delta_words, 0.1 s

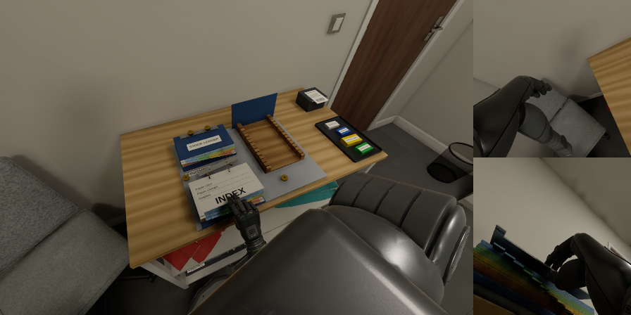R -14 587 302, -41 9 91, -6 -100 7, 0, tips 15 40 124, 23 53 125, 6 53 125, -10 43 56, -22 42 51. L -465 221 235, 0 100 0, 62 0 -79, 96, tips 15 12 123, 21 -106 124, 4 -106 125, -13 -107 122, -28 -104 102. Base. Head -38 50. Camera 663, 0 77 64, 100 0 0

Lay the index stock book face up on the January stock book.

R up 2 away 1 tipaway 0t501508497i499497499m500496498r500499500l500500500 L tipaway 0 B500500500
